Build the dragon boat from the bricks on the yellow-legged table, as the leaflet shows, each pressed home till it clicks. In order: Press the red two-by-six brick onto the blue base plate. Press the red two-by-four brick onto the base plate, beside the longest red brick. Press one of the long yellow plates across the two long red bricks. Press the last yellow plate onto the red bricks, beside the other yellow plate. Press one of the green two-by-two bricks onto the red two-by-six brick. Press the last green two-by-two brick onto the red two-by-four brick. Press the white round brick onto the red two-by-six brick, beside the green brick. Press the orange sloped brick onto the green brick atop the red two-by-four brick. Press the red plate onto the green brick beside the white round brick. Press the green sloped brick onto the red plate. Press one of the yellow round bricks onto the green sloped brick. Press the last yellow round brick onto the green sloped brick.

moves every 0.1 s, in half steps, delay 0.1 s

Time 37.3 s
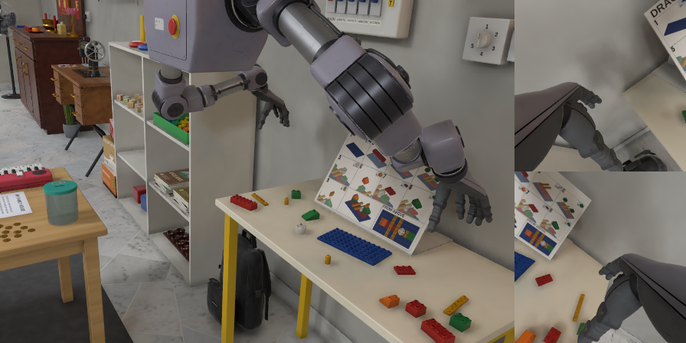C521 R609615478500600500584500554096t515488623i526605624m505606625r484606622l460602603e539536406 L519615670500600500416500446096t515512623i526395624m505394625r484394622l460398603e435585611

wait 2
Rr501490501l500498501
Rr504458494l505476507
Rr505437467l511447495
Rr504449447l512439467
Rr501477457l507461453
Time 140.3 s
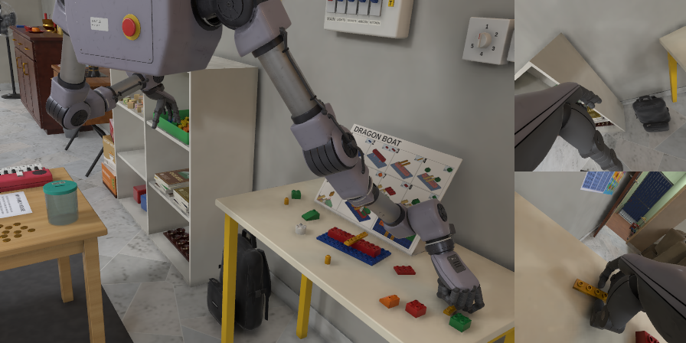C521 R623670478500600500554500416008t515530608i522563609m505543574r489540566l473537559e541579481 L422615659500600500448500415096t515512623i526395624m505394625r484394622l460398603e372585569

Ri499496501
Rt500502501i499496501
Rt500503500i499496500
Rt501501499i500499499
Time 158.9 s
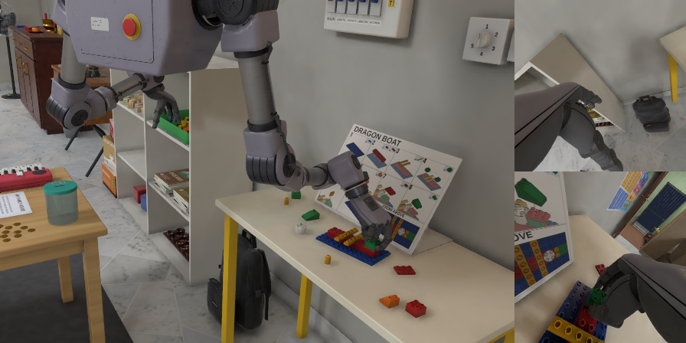C521 R587658532505600504568500427025t514525624i522565626m505565624r488543556l472540551e511591492 L422615659500600500448500415096t515512623i526395624m505394625r484394622l460398603e372585569

hold
R492520495498500500500
R494512498492500506500
R498504502487500511500
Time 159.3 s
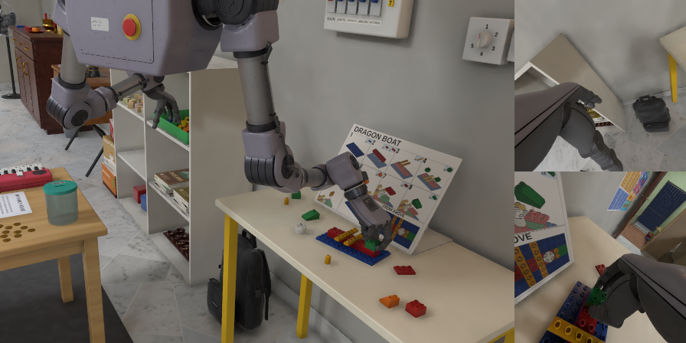C521 R587658532507600506568500427025t515525624i522565626m505565624r488543555l472540551e510592491 L422615659500600500448500415096t515512623i526395624m505394625r484394622l460398603e372585569

R498504502489500509500
R498504500
hold
hold
Rt502519495i499490497m500492497
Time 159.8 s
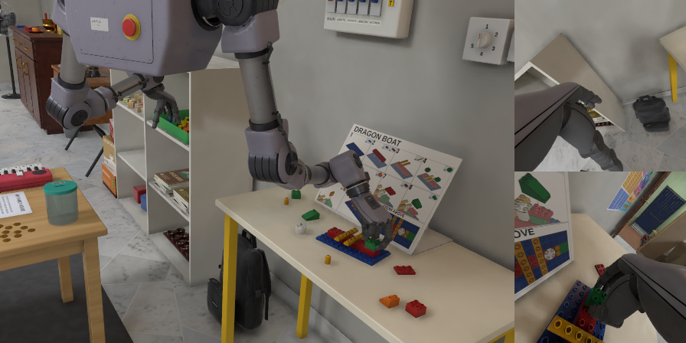C521 R587658533502600500568499427025t514525624i522565626m505565625r488543555l472540551e512591495 L422615659500600500448500415096t515512623i526395624m505394625r484394622l460398603e372585569

R498502498t501500500i500499500m500499500
Rt500499500i500501500m500501500
hold
R498500500t499500500i500501500m500501500
R498496500i500501500m500501500
R498476500t500496500i500505500m500505500
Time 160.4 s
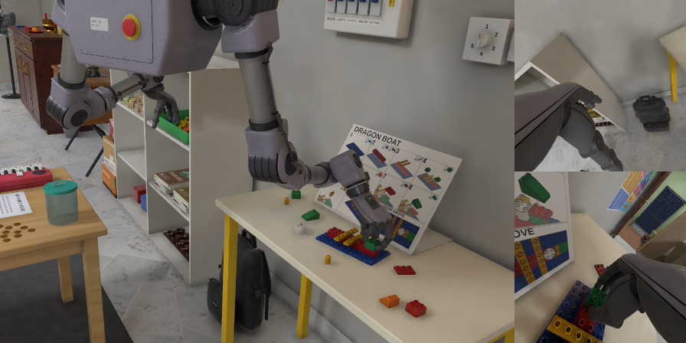C521 R587658532502600500568499427030t514522624i522567626m505567625r488543555l472540551e512591495 L422615659500600500448500415096t515512623i526395624m505394625r484394622l460398603e372585569

R500450500t501494500i501509500m500508500r500498504l500499504
R502426500m500508500r500499505
R502414500500500502500t500497500r500499505l500499504
R500430500t500499500r500499506l500499504
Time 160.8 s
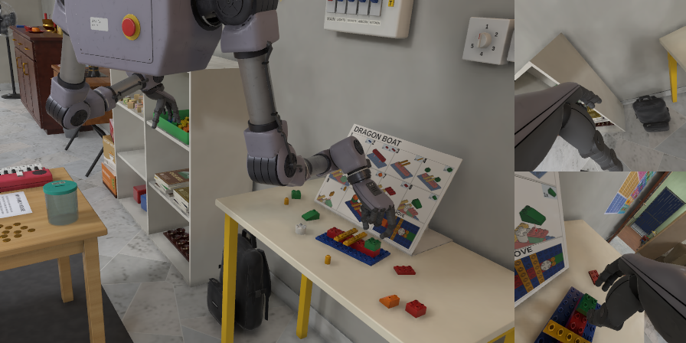C521 R587646532502600500569499427044t515517624i523575626m505576625r488542559l473539555e512591492 L422615659500600500448500415096t515512623i526395624m505394625r484394622l460398603e372585569

R500458500498500504500t500501500l500499504
R500480500r500499504l500499503
Rr500499502
hold
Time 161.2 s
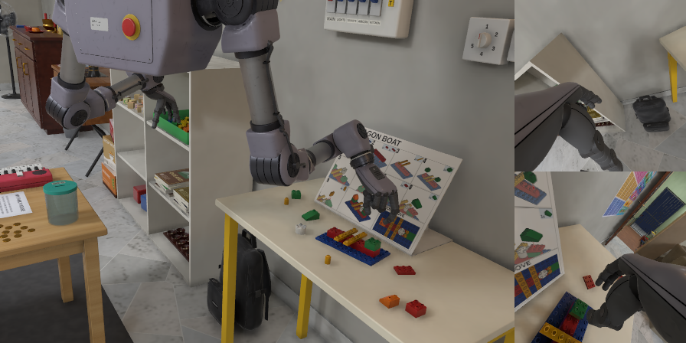C521 R587637532500600500568500427044t515517624i523576626m505577625r489541565l473538559e513591491 L422615659500600500448500415096t515512623i526395624m505394625r484394622l460398603e372585569

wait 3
R500500502
hold
hold
R500502500
hold
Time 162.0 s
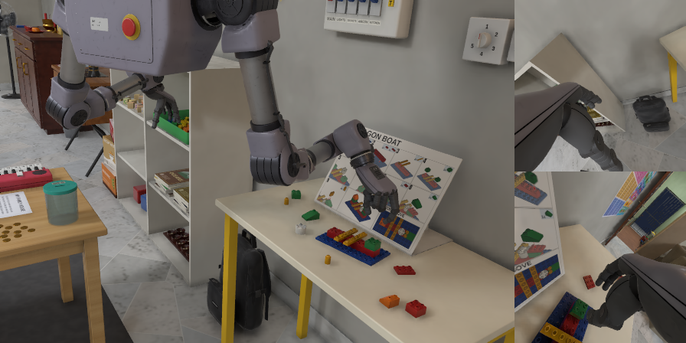C521 R587637533500600500568500427044t515517624i523576626m505577625r489540566l473538559e513591491 L422615659500600500448500415096t515512623i526395624m505394625r484394622l460398603e372585569

B501502501
B505509511
B511522526
B517535541
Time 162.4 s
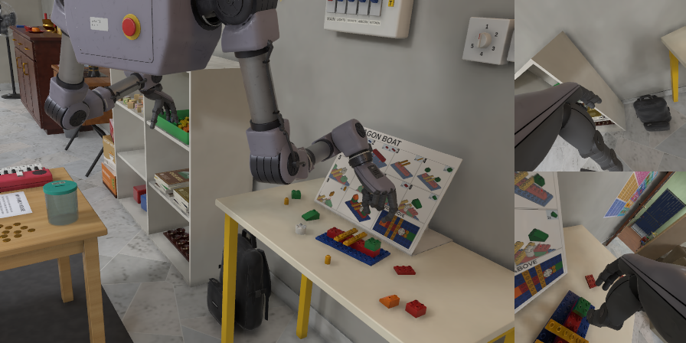C521 R586638537500600499570500429044t515517624i523576626m505577625r489540566l473538559e513591493 L418615660500600500450500414096t515512623i526395624m505394625r484394622l460398603e370585570

B520540546
B517534540
B511522525
hold
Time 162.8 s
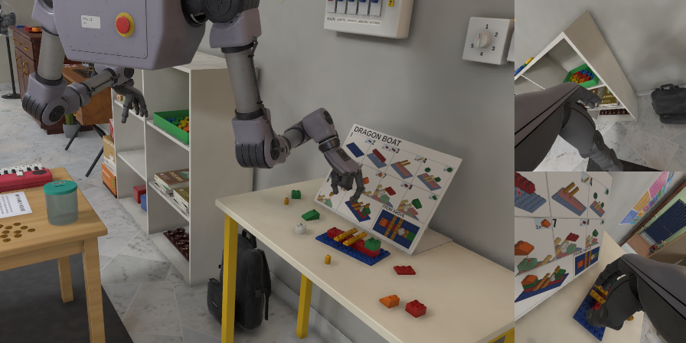C521 R571638568500600500578500437044t515517624i523576626m505577625r489540566l473538559e504591517 L391614672500600500460500408096t515512623i526395624m505394625r484394622l460398603e353585575

hold
hold
hold
hold
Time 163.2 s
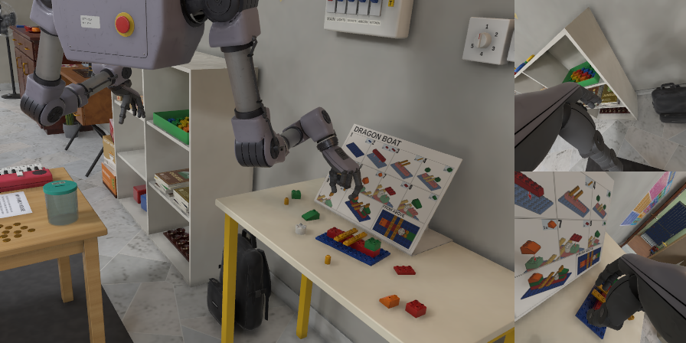C521 R570638570500600500578500438044t515517624i523576626m505577625r489540566l473538559e503591519 L388615671500600500461500408096t515512623i526395624m505394625r484394622l460398603e351585575

hold
hold
hold
hold
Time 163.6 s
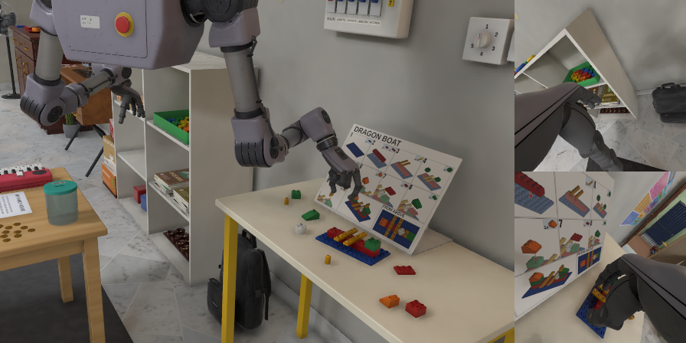C521 R570638571500600500578500438044t515517624i523576626m505577625r489540566l473538559e503591519 L388615672500600500461500408096t515512623i526395624m505394625r484394622l460398603e351585575

R493498514500484500500t500497500i500503499m500503500
R486496531500464500500t500496500i500504499m500504500
R475498548500448500500m500503500
R472502558500438500500i500502500
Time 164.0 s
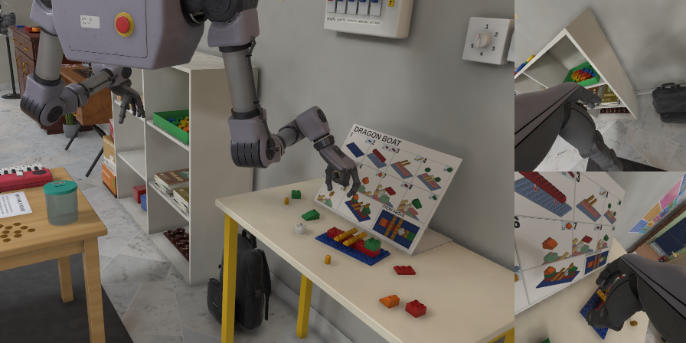C521 R568637575500600499588500453050t515515624i523579625m505580625r489540566l473538559e501591519 L388615672500600500461500408096t515512623i526395624m505394625r484394622l460398603e351585575

R472504560502434500500
R472506560502434500500
R470508562502432500500
R470510564502430500500
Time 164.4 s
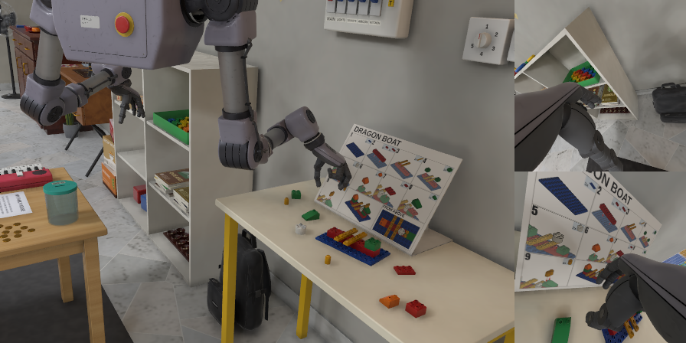C521 R561638588500600499600500500052t515514624i524580625m505580625r489540566l473538559e494592519 L388615672500600500461500408096t515512623i526395624m505394625r484394622l460398603e351585575

R472510562502432500500
R472512562502432500500
R472512562502434500500
R472514562502432500500
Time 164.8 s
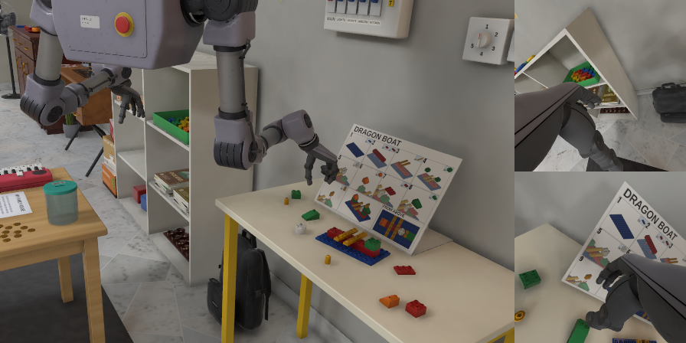C521 R555641601500600499588500548052t515514624i524580625m505580625r489540566l473538559e490592520 L388615672500600500461500408096t515512623i526395624m505394625r484394622l460398603e351585575

R472516562502432502500
R472518560500434502500
R472520562500432500500
R472522562502432502500
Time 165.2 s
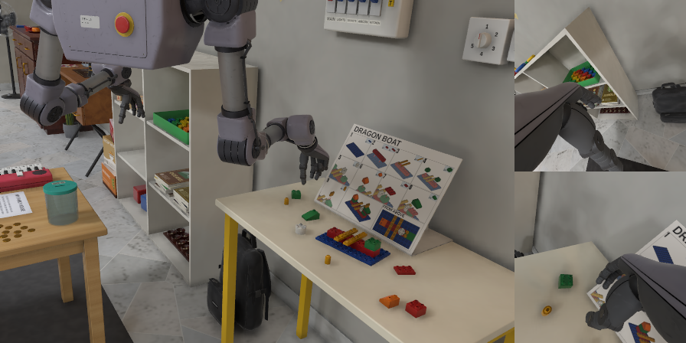C521 R549644615501600499554500584052t515514624i524580625m505580625r489540566l473538559e492592525 L388615672500600500461500408096t515512623i526395624m505394625r484394622l460398603e351585575

R472528560502432502500
R474534560500434502500
R477540548500448502500
R484542535502462502500
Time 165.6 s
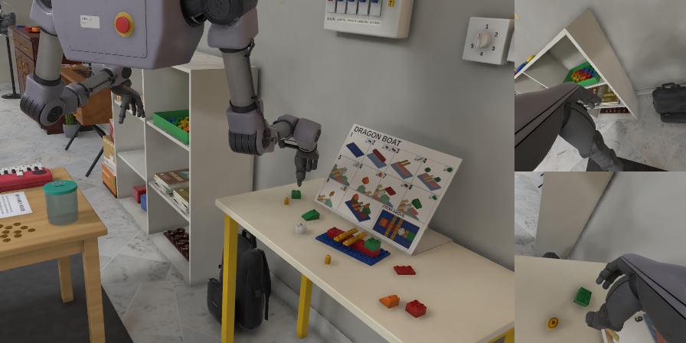C521 R543651627500600500508500600052t515514624i524580625m505580625r489540566l473538559e498588535 L388615672500600500461500408096t515512623i526395624m505394625r484394622l460398603e351585575

R493530514502482500500
R498510504500494500500
hold
R500500500
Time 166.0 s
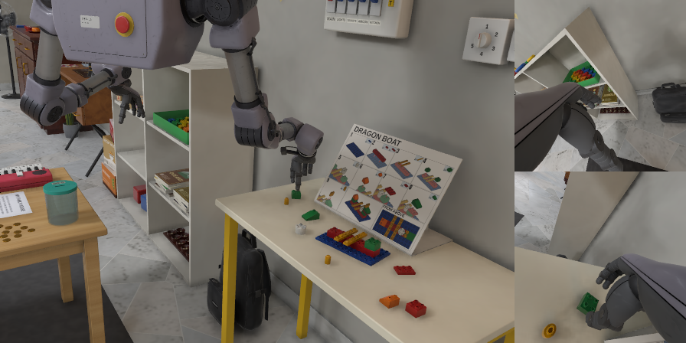C521 R541656631500600500495500600052t515514624i524580625m505580625r489540566l473538559e502585542 L388615672500600500461500408096t515512623i526395624m505394625r484394622l460398603e351585575

hold
hold
R502500498
R502500498
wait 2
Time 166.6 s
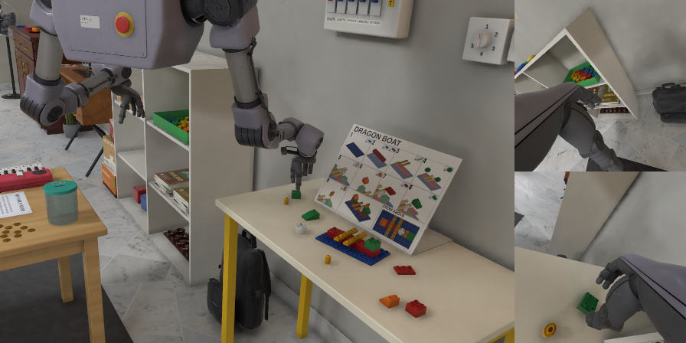C521 R541656630500600500495500600052t515514624i524580625m505580625r489540566l473538559e502585542 L388615672500600500461500408096t515512623i526395624m505394625r484394622l460398603e351585575

R500512498t500502500i500498500m500498500
R500524496t500505500i500495500m500495500
R500530496t500505500
R500528500t500505500i500495500m500495500
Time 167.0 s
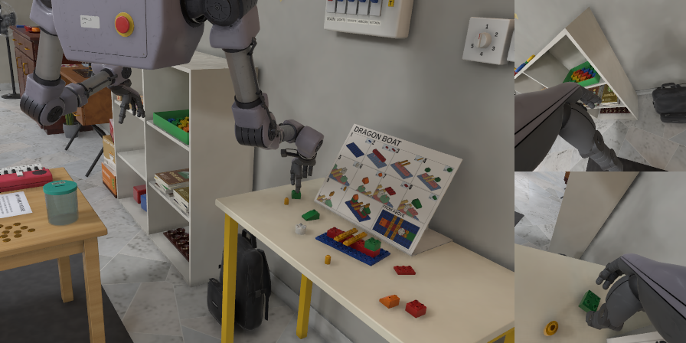C521 R541659630500600500495500600048t515515624i523578625m505578625r489540566l473538559e502585542 L388615672500600500461500408096t515512623i526395624m505394625r484394622l460398603e351585575

R500522502t500504500i500496500m500495500
R500516502t500504500i500496500m500495500
Rt500503500i500496500m500495500
Rt500504500i500496500m500495500
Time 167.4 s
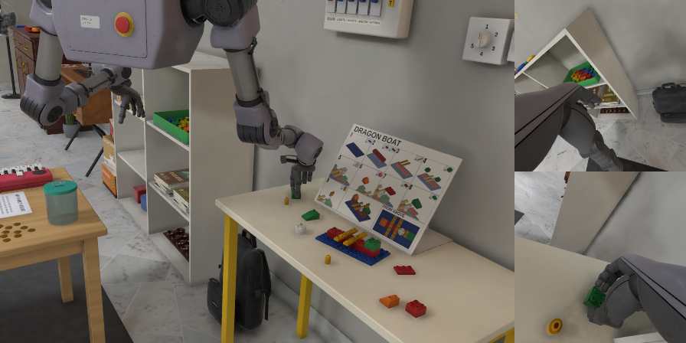C521 R541664630500600500495500600037t515521624i523573625m505572625r489540566l473538559e503584544 L388615672500600500461500408096t515512623i526395624m505394625r484394622l460398603e351585575

R500500500t500504500i500496500m500495500
Rt500504500i500496500m500495500
Rt500499500i500496500m500499500
Rt500506499i500498500m500497499
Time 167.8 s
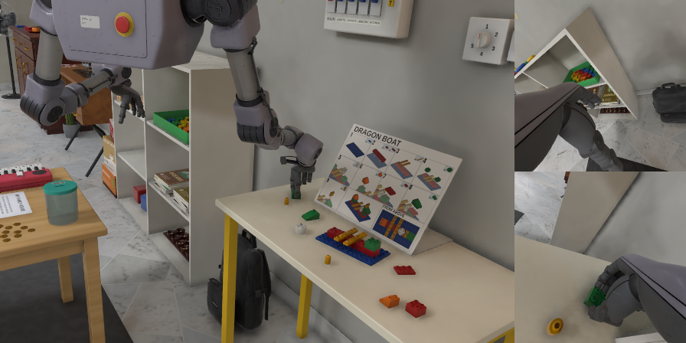C521 R541664630500600500495500600029t515524624i522569625m505567626r489540566l473538559e503584545 L388615672500600500461500408096t515512623i526395624m505394625r484394622l460398603e351585575

Rt502521494i499492498m500491496r500500498l500500498
Rt503534488i499486495m500485493r500500497
R500498496t504536486i499484494m500483492l500500497
R505478484500504500500i499482494m500482492r500500497
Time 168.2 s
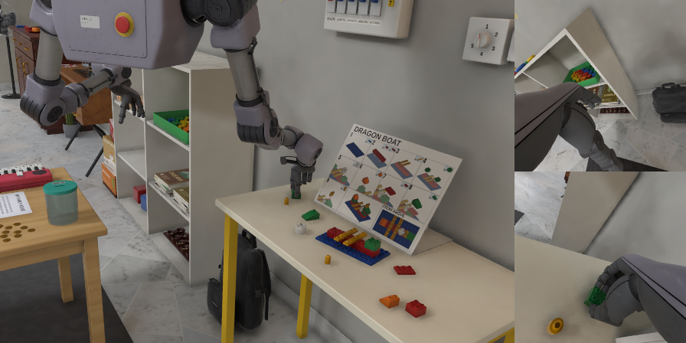C521 R541664630500600500495500600026t515526624i522567625m505566625r489540563l473538557e503584545 L388615672500600500461500408096t515512623i526395624m505394625r484394622l460398603e351585575

R512460465500510500500r500500497l500500498
R524458430500522500500i499483495l500500498
R532466400500532500500r500500497l500500498
R537474379500536500500
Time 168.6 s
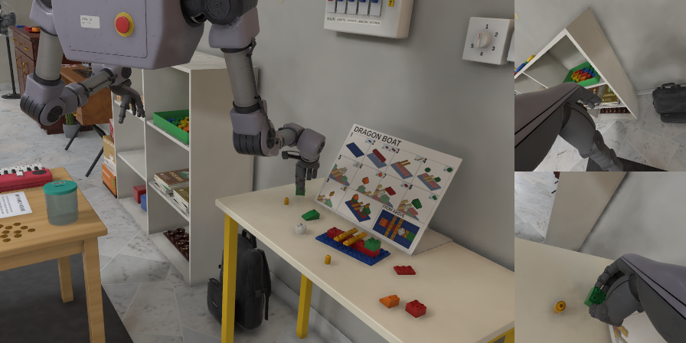C521 R545656619500600500507500600025t515526624i522567625m505566625r489540560l473538555e501588533 L388614672500600500461500408096t515512623i526395624m505394625r484394622l460398603e351585575

R537482379500536500500r500501497l500501498
R539488381500538500500
R539492381500538500500
R539494379498538502500r500501499l500501498
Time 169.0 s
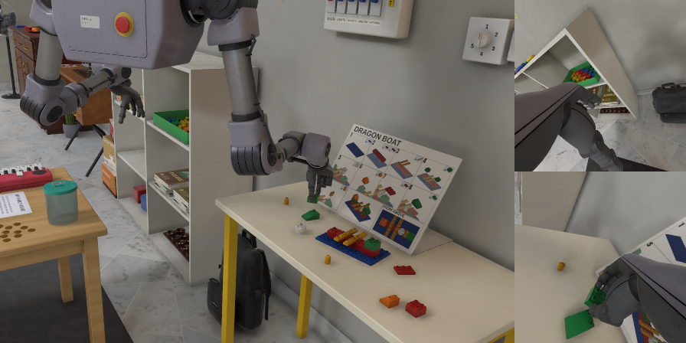C521 R553653593500600500534499594025t515526624i522567625m505566625r488541557l473539553e501592507 L388615672500600500461500408096t515512623i526395624m505394625r484394622l460398603e351585575

R537498379498538500500
R537500383500536500500
R535504386500536500500t505535486r500501499l500501500
R530508408500528500500
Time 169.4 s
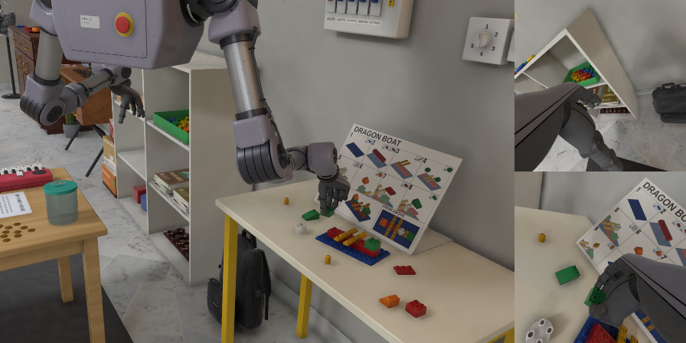C521 R561652568500600500558500581025t515526624i522567625m505566625r488542556l472540551e506586482 L388615672500600500461500408096t515512623i526395624m505394625r484394622l460398603e351585575

R520512437500520500500
R510512469500512500500
R503510490
R500506500
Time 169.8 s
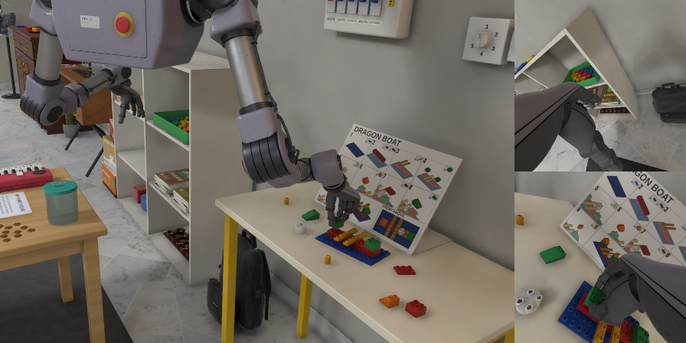C521 R564654556500600500568500573025t515526624i522567625m505566625r488543556l472540551e509581471 L388615672500600500461500408096t515512623i526395624m505394625r484394622l460398603e351585575

hold
hold
hold
R498506500
R498510500
